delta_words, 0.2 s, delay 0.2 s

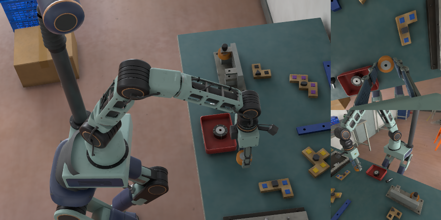R 148 1563 973, -1 100 0, 9 0 -100, 51. Base. Camera 2455, -6 80 60, 100 7 0

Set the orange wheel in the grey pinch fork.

R left 27 up 6 away 96 tipleft 2 close 9
